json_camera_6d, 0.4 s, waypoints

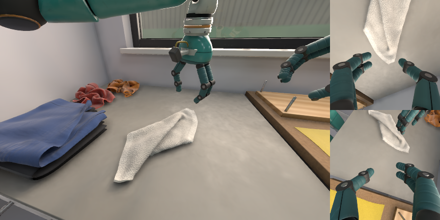R 289 -57 231, -56 63 54, -16 -72 67, 50, tips 0 -34 146, 12 33 147, -12 33 146. L 73 -56 340, 2 78 62, -67 -45 58, 60, tips 0 40 145, 12 -38 147, -12 -38 146. Base. Head 14 32. Camera 1061, 0 -85 -52
{"right": {"position": [0.289, -0.057, 0.231], "rotation": [-0.812, -0.296, -0.504, -0.156, -0.721, 0.675], "gripper": 0.050, "thumb": [0.000, -0.034, 0.146], "index": [0.012, 0.033, 0.147], "middle": [-0.012, 0.033, 0.146]}, "left": {"position": [0.073, -0.056, 0.340], "rotation": [-0.739, 0.428, -0.520, -0.674, -0.452, 0.585], "gripper": 0.060, "thumb": [0.000, 0.040, 0.145], "index": [0.012, -0.038, 0.147], "middle": [-0.012, -0.038, 0.146]}, "base": [0.000, 0.000, 0.000], "head": [0.250, 0.550]}

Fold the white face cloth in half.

{"right": {"position": [0.296, -0.048, 0.191], "rotation": [-0.616, -0.706, -0.349, 0.190, -0.564, 0.804], "gripper": 0.050, "thumb": [0.000, -0.034, 0.146], "index": [0.012, 0.033, 0.147], "middle": [-0.012, 0.033, 0.146]}, "left": {"position": [0.085, -0.085, 0.377], "rotation": [-0.797, 0.323, -0.510, -0.604, -0.432, 0.670], "gripper": 0.061, "thumb": [0.000, 0.039, 0.145], "index": [0.012, -0.038, 0.147], "middle": [-0.012, -0.038, 0.146]}, "base": [0.000, 0.000, 0.000], "head": [0.252, 0.549]}
